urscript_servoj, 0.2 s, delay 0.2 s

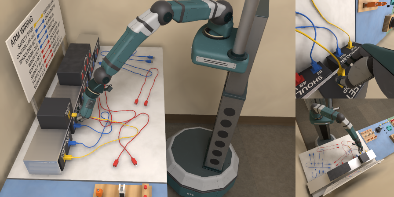R joints -50 72 61 8 -83, 566 555 939, 74 -4 -67, -32 86 -41, 11, tips 15 29 125, 15 65 126, 7 43 71. Torso joints 797. Base. Camera -21 1272 1814, 24 -71 -66, -94 -34 1
servoj([-0.8733, 1.2552, 1.0714, 0.1353, -1.4500])
rq_move(226)
set_thumb([0.015, 0.029, 0.125])
set_index([0.015, 0.065, 0.126])
set_middle([0.007, 0.043, 0.071])
set_torso([0.797])
set_base([0.000, 0.000, 0.0000])

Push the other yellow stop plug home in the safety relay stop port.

servoj([-0.8863, 1.2111, 1.1742, 0.0697, -1.4356])
rq_move(227)
set_thumb([0.015, 0.029, 0.124])
set_index([0.015, 0.065, 0.125])
set_middle([0.006, 0.043, 0.074])
set_base([0.000, 0.000, -0.0001])
